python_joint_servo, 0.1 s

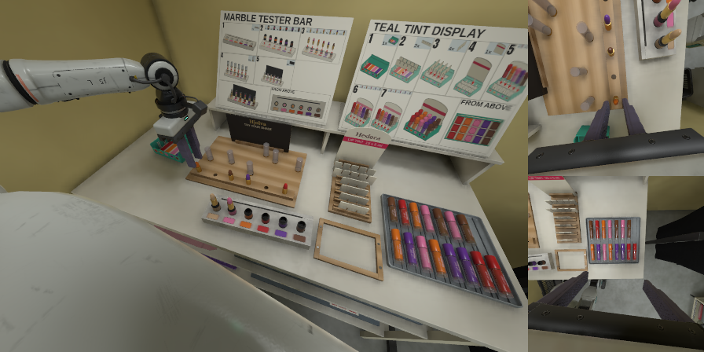R joints 124 58 -99 100 -68 107 -136, 420 -310 1132, 0 0 -100, 0 -100 0, 128. L joints 118 78 -123 105 -86 83 -51, 405 430 927, 0 0 -100, -97 -23 0, 30. Torso joints 369. Base. Head 28 49. Camera 138 36 1335, 57 31 -76, 47 -88 0
right.servo_j([2.172, 1.010, -1.720, 1.738, -1.189, 1.871, -2.378])
right.gripper.move(0.128)
left.servo_j([2.055, 1.357, -2.153, 1.835, -1.502, 1.443, -0.896])
left.gripper.move(0.030)
torso.move(0.369)
base.move(0.000, 0.000, 0.000)
head.move(0.489, 0.862)

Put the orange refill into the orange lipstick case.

left.servo_j([1.997, 1.352, -2.168, 1.832, -1.529, 1.373, -0.892])
